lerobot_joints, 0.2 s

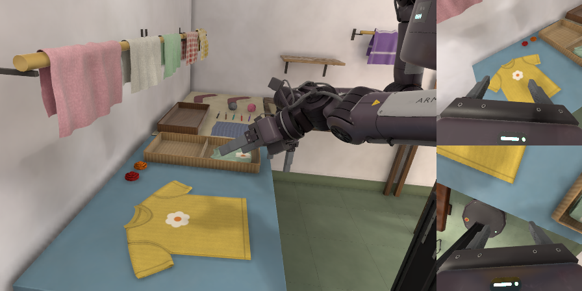R joints -12 1 -8 102 -24 -90 0, 376 -149 141, 0 0 -100, 53 -85 0, 85. L joints 33 55 -78 119 12 -49 43, 499 111 285, 77 -21 -60, -45 -85 -28, 85. Torso joints 945. Base. Camera 462 692 547, 12 -91 -40, -99 -16 6
{"right_j1.pos": -11.9, "right_j2.pos": 1.3, "right_j3.pos": -7.9, "right_j4.pos": 102.4, "right_j5.pos": -23.9, "right_j6.pos": -90.5, "right_j7.pos": 0.1, "right_grip.pos": 77, "left_j1.pos": 33.0, "left_j2.pos": 55.1, "left_j3.pos": -78.4, "left_j4.pos": 118.6, "left_j5.pos": 12.4, "left_j6.pos": -48.8, "left_j7.pos": 42.5, "left_grip.pos": 77, "t1.pos": 944.5, "forward.pos": 0.0, "left.pos": 0.0, "turn_left.pos": 0.0}

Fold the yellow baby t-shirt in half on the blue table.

{"right_j1.pos": -8.4, "right_j2.pos": 0.8, "right_j3.pos": -8.3, "right_j4.pos": 99.0, "right_j5.pos": -26.8, "right_j6.pos": -90.7, "right_j7.pos": -4.3, "right_grip.pos": 73, "left_j1.pos": 34.5, "left_j2.pos": 55.3, "left_j3.pos": -75.8, "left_j4.pos": 116.7, "left_j5.pos": -3.1, "left_j6.pos": -47.8, "left_j7.pos": 47.2, "left_grip.pos": 73, "t1.pos": 944.5, "forward.pos": 0.0, "left.pos": 0.0, "turn_left.pos": 0.0}
